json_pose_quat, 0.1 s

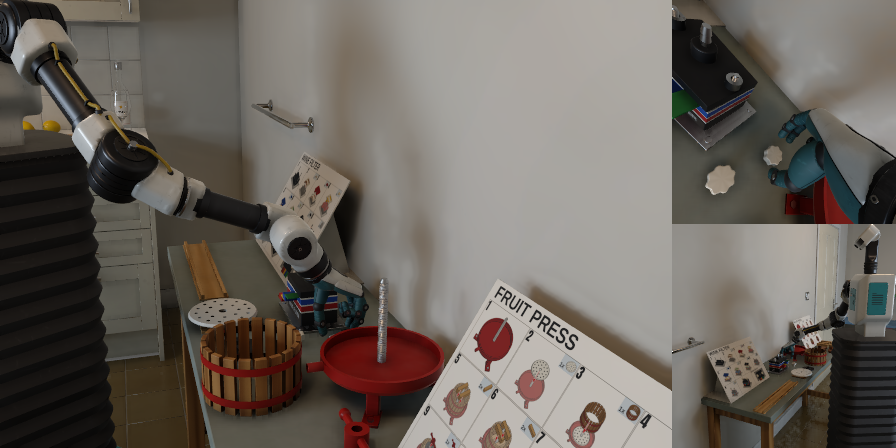R 348 -637 49, 0 0 -100, 96 -26 0, 48, tips 15 15 124, 24 78 125, 6 78 125, -10 40 66, -21 39 59. Base. Camera -539 -1436 596, 71 65 -27, 68 -74 1
{"arm": {"position": [0.348, -0.637, 0.049], "rotation": [0.000, 0.795, 0.607, -0.001], "gripper": 0.048, "thumb": [0.015, 0.015, 0.124], "index": [0.024, 0.078, 0.125], "middle": [0.006, 0.078, 0.125], "ring": [-0.010, 0.040, 0.066], "little": [-0.021, 0.039, 0.059]}, "base": [0.000, 0.000, 0.000]}

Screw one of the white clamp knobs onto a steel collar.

{"arm": {"position": [0.347, -0.637, 0.041], "index": [0.024, 0.079, 0.125], "little": [-0.022, 0.039, 0.060]}}
